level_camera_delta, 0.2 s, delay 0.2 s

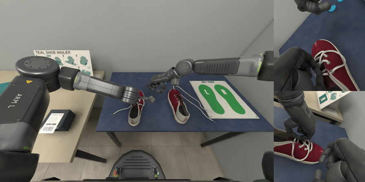R 113 433 372, -4 100 -8, -88 0 47, 6, tips 17 32 106, 18 62 108, 6 44 74, -10 40 66, -21 39 60. L -14 509 337, -6 100 -4, -16 -5 -99, 0, tips 17 -39 107, 19 -52 109, 7 -44 66, -9 -41 59, -21 -40 54. Base. Head 0 46. Camera 601, 0 76 66, 100 0 0

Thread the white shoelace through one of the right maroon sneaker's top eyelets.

R500500500500500500501t500500500i500500500m500500500l500500500 L478479519510524517501t501497498i501504497m500500501r499499500l500500500 B500500500
